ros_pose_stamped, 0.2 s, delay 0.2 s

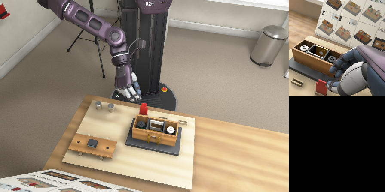R 546 -173 123, 20 44 -87, 91 -41 0, 13, tips 12 26 104, 21 52 105, 5 52 105, -8 35 55, -18 34 49. Camera 1034 -285 649, -66 18 -73, 23 97 4
pose: {position: {x: 0.5456, y: -0.1729, z: 0.1228}, orientation: {x: -0.813, y: -0.526, z: -0.212, w: 0.136}}
gripper: {position: 0.0134}
thumb: {thumb_x: 0.0123, thumb_y: 0.0261, thumb_z: 0.1039}
index: {index_x: 0.0205, index_y: 0.0521, index_z: 0.1054}
middle: {middle_x: 0.0049, middle_y: 0.0521, middle_z: 0.1050}
ring: {ring_x: -0.0082, ring_y: 0.0346, ring_z: 0.0547}
little: {little_x: -0.0184, little_y: 0.0339, little_z: 0.0488}

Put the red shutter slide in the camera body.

pose: {position: {x: 0.5495, y: -0.1674, z: 0.1099}, orientation: {x: -0.810, y: -0.529, z: -0.211, w: 0.138}}
gripper: {position: 0.0132}
thumb: {thumb_x: 0.0118, thumb_y: 0.0256, thumb_z: 0.1040}
index: {index_x: 0.0205, index_y: 0.0522, index_z: 0.1054}
middle: {middle_x: 0.0049, middle_y: 0.0518, middle_z: 0.1050}
ring: {ring_x: -0.0082, ring_y: 0.0336, ring_z: 0.0554}
little: {little_x: -0.0174, little_y: 0.0329, little_z: 0.0498}
